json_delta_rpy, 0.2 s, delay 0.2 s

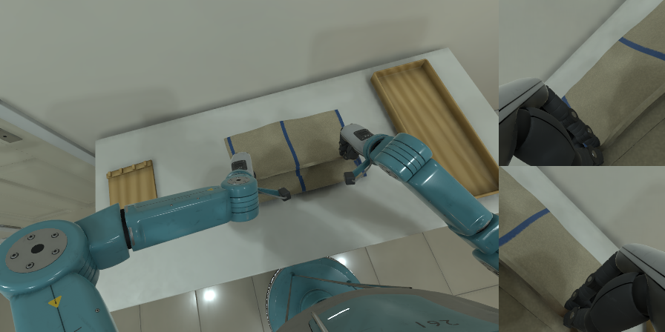R 462 -121 908, 0 0 -100, 100 1 0, 0, tips 15 37 125, 21 48 125, 5 46 124. L 461 149 908, -1 0 -100, -100 0 1, 0, tips 16 -31 124, 21 -44 123, 5 -40 121. Base. Camera 240 126 1542, 37 2 -93, -22 -97 -10

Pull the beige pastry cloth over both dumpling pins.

{"right": {"position": {"x": 6.9, "y": 0.2, "z": -7.5}}, "left": {"position": {"x": 7.7, "y": 0.6, "z": -8.5}}}
